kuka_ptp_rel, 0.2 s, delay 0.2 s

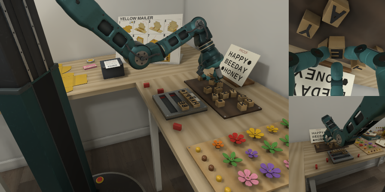R joints -34 33 77 -30 -93 -84, 559 285 909, 21 35 -91, -51 84 20, 20, tips 0 -20 152, 17 10 152, -13 7 150. Torso joints 708. Base. Camera 434 -594 1317, -19 85 -49, 98 17 -9

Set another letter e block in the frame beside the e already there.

PTP_REL {A1 2.75, A2 0.39, A3 -0.55, A4 8.43, A5 4.81, A6 -15.51}
GRIP(5.2)
